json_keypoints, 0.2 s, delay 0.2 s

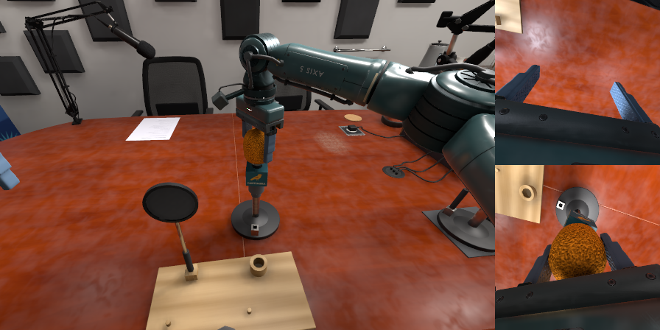R 549 -71 255, 0 0 -100, 86 50 0, 69. L 401 399 314, 0 0 -100, 0 100 0, 110. Base. Camera 117 -8 524, 81 -7 -58, -9 -100 0
{"right": {"points": [549.0, -70.7, 374.8, 511.1, -93.4, 254.7, 587.6, -48.8, 254.8]}, "left": {"points": [401.3, 398.7, 433.6, 401.3, 463.9, 313.7, 401.4, 333.9, 313.4]}, "base": [0.0, 0.0, 0.000]}

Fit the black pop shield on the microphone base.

{"right": {"points": [549.1, -71.4, 376.3, 504.8, -97.5, 256.2, 594.0, -45.6, 256.4]}, "left": {"points": [401.4, 398.6, 433.6, 401.3, 463.9, 313.7, 401.5, 333.9, 313.4]}, "base": [-0.2, 0.0, 0.000]}
